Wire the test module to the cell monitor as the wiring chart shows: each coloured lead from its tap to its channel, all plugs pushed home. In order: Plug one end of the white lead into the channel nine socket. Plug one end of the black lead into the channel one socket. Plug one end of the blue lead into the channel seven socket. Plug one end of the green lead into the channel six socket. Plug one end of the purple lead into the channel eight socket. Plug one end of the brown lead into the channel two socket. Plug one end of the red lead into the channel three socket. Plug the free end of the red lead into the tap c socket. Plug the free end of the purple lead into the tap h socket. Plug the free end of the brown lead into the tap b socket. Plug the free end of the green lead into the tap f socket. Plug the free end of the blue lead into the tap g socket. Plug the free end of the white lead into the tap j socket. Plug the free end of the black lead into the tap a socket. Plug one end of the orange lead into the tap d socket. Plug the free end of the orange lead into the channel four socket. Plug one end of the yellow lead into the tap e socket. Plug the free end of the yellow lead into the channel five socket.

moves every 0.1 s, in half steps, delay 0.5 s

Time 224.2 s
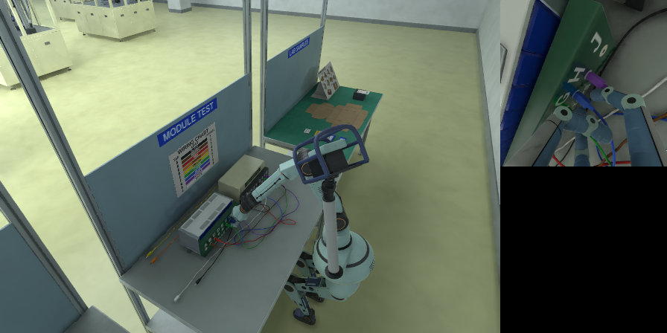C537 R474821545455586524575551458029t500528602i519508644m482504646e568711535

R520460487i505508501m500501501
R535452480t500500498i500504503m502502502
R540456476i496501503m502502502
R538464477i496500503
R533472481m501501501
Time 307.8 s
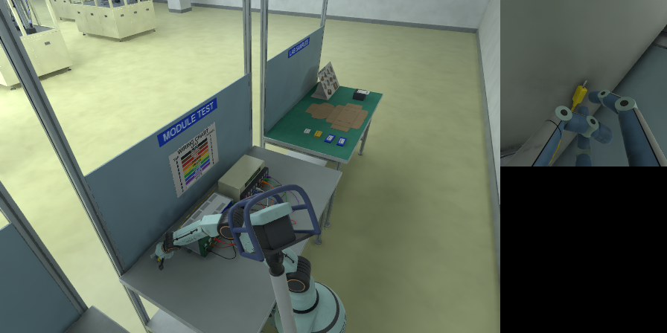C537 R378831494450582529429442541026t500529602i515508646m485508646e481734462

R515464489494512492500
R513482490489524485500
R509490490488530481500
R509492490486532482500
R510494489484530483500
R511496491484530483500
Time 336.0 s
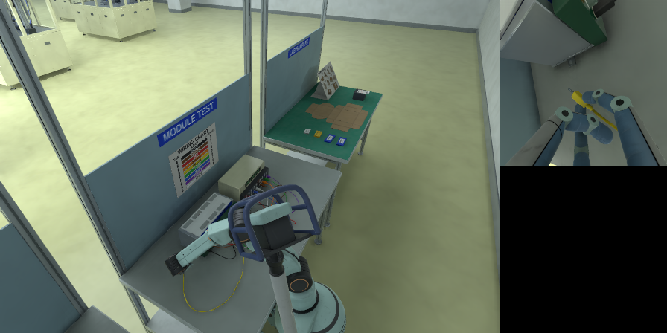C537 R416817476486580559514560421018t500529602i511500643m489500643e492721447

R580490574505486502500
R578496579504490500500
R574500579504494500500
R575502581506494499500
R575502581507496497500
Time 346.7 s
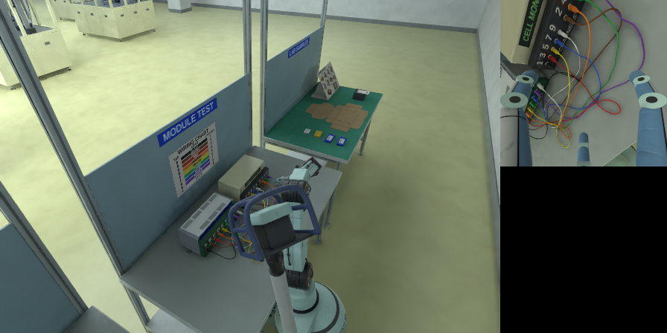C537 R552788572456587524576550458142t500418647i571541647m429541647e547709482

hold
hold
hold
hold
hold
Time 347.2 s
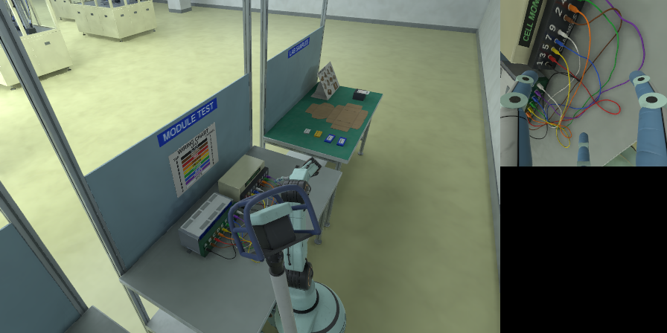C537 R552788573456587524576550458142t500418647i571541647m429541647e547709482

done
